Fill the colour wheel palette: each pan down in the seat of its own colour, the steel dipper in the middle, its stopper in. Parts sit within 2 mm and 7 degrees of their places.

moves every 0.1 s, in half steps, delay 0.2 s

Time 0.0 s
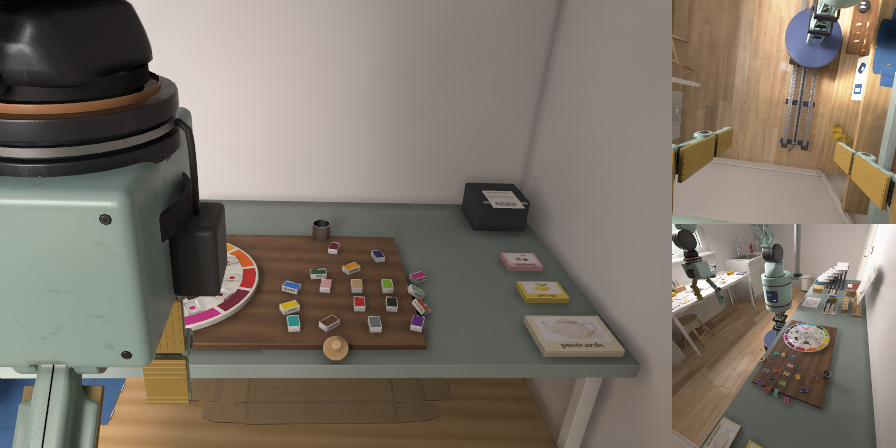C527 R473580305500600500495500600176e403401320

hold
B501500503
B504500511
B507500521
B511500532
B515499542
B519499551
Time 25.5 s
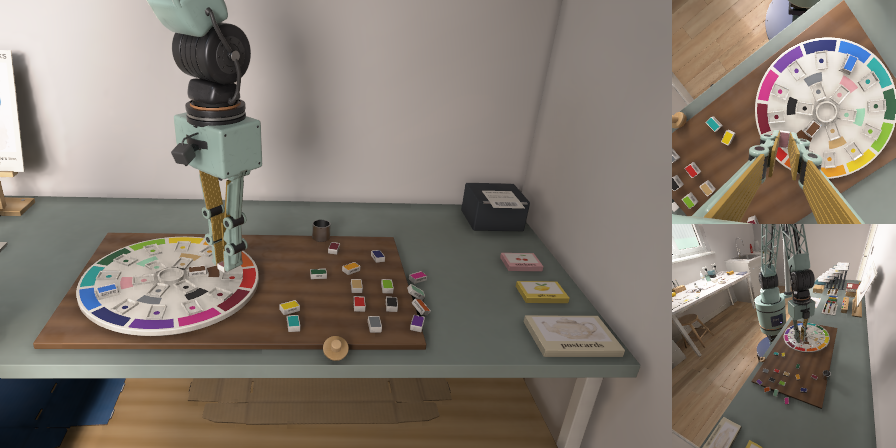C527 R455621458502600500427501568018e413438409

R400504494500538506500
R410506496500536506500
R428510497500534506500
R446512496500530506500
R468514498500522506500
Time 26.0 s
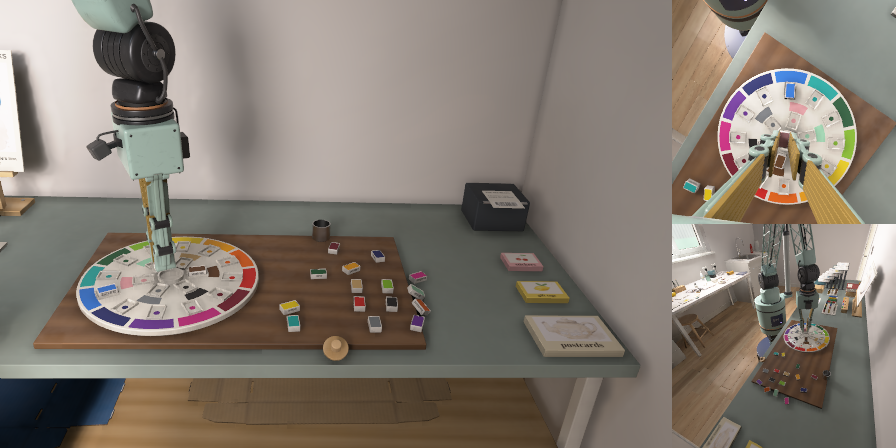C527 R429622456502600500455501589018e398433410

R480512500500514503500
R492508500
R497504500
R500502500500500503500
hold
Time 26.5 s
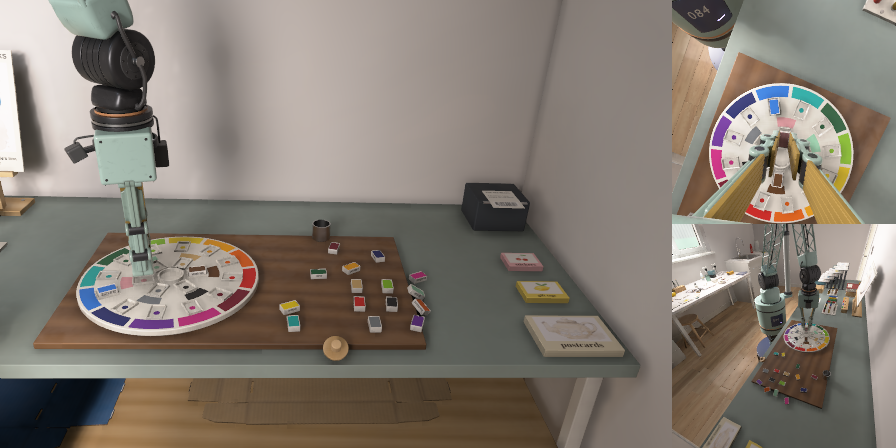C527 R422625456501600500469500595018e395433412

hold
hold
R500506500
R499510501
R499512501
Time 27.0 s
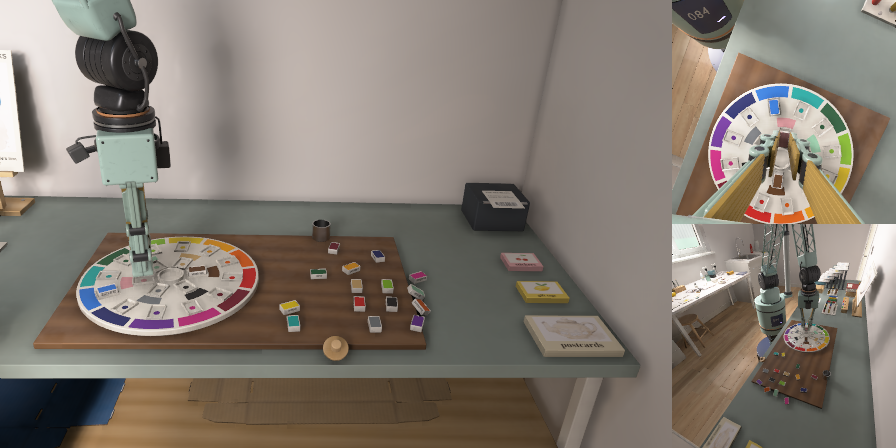C527 R422625456499600500469500595018e396434413

R500512500
R500510500501500499500
R500508500
hold
hold
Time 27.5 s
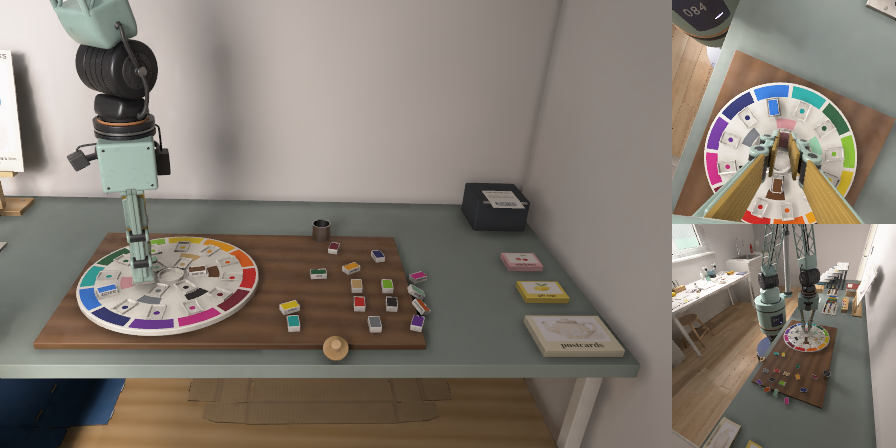C527 R422628456500600500469500595018e397435415

hold
R500502500500500500510
R500502500500500500508
hold
hold
hold
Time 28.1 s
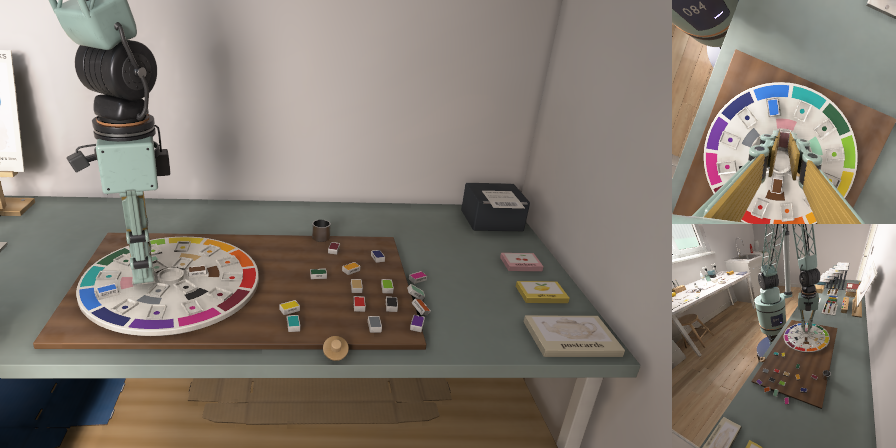C527 R422628456500600500469500595018e397436416

hold
R500492500
R500480500
R510474502500502500500
R528478506500504500500
R554486509500506500500
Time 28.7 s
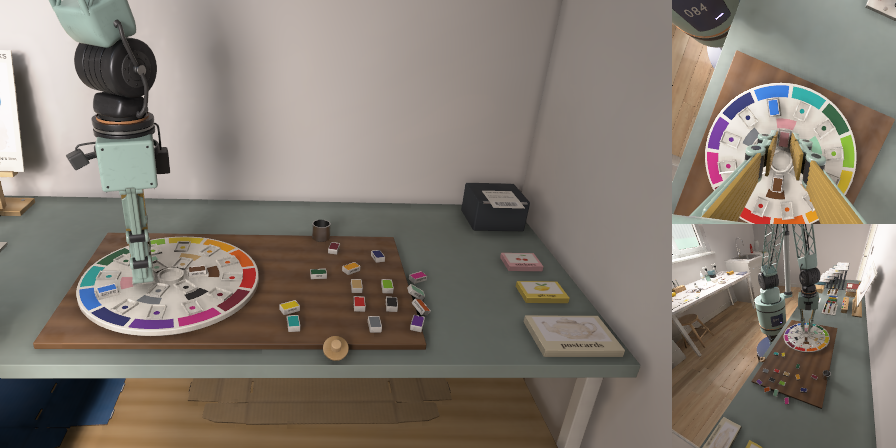C527 R422627456500600500469500595026e396435414

R578492514500506500500
R594496517500506500500
R603498520499506499500
R604500519500506497500
R604502519500506497500
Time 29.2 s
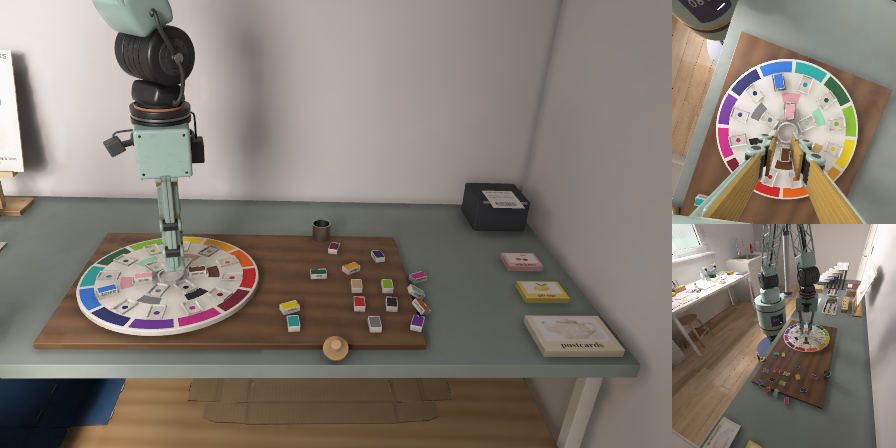C527 R435623459499600500473499596026e404436412

R603500517
R604500519500504494500
R604500519500506494500
R604502519501506496500
R600504517501506496500
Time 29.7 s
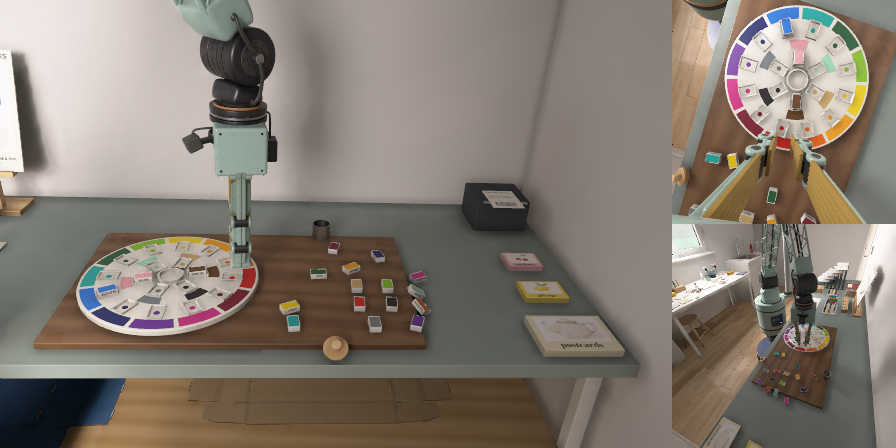C527 R466622464498600500478500598026e419443413

R592504517500506494500
R576508515500506494500
R561512511
R542512506501504496500
R525510506
